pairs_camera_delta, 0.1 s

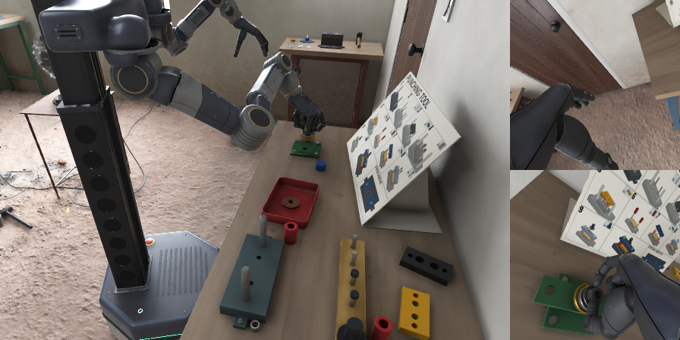R 178 -129 1156, -1 83 56, 89 26 -38, 13, tips 16 27 107, 21 65 108, 7 45 63, -10 42 56, -22 42 51. L -17 -457 1358, -1 83 55, -99 8 -13, 96, tips 15 12 123, 21 -106 124, 4 -106 125, -13 -107 122, -28 -104 102. Base. Camera 1425, 0 -83 -55

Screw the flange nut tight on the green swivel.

R: position x=+0 y=+1 z=-1 rotation rx=+0.1 ry=-21.2 rz=-14.1 grip=+5 thumb thumb_x=+0 thumb_y=-3 thumb_z=+1 index index_x=-2 index_y=+5 index_z=+0 middle middle_x=+0 middle_y=-2 middle_z=+6 ring ring_x=+0 ring_y=-1 ring_z=+4 little little_x=+0 little_y=-1 little_z=+3 | L: position x=+0 y=+0 z=-1 rotation rx=+0.2 ry=+0.0 rz=+0.0 | base forward=+0 left=+0 turn_left=+0.0
